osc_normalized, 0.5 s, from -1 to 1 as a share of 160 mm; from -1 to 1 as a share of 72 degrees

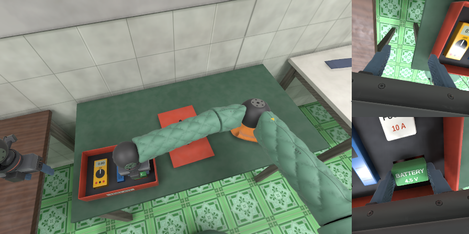R 552 251 49, 0 0 -100, -6 -100 0, 57. L 604 584 170, 0 0 -100, -6 -100 0, 69. Base. Camera 305 137 801, 53 -12 -84, -26 -97 -3

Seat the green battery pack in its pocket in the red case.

[0.000, -0.001, -0.101, 0.000, 0.000, 0.000, 0.14, 0.000, 0.000, 0.000, 0.000, 0.000, 0.000, -0.26, 0.000, 0.000, 0.000]
